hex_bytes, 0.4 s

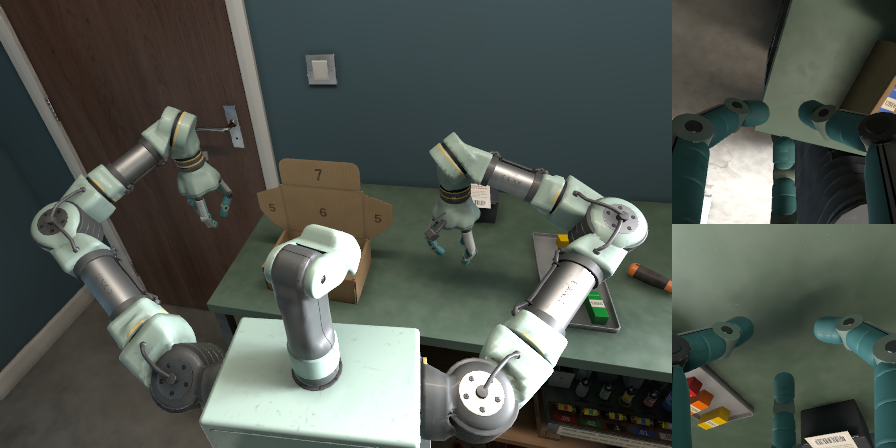R 212 640 713, 11 99 4, -31 0 95, 51, tips 0 -34 146, 29 17 147, -29 17 147. L -344 586 825, 5 100 7, 83 -8 55, 26, tips 0 21 146, 18 -11 147, -18 -10 147. Base. Camera 1580, -5 61 79, 100 9 0

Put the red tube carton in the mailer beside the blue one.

3627098C08697FBB3AA37800800800800800800800800800800800800800800800D1D800800800800800800800800800800800800
